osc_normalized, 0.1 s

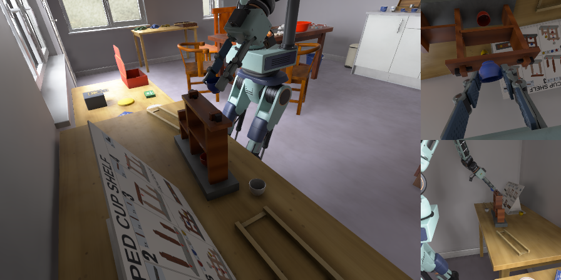R 498 410 274, 69 6 -72, -7 100 2, 41. Base. Camera 812 893 459, -43 -73 -54, -84 54 -5

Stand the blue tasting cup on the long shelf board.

[-0.048, 0.038, -0.134, -0.007, -0.045, -0.076, 0.47, 0.000, 0.000, 0.000]
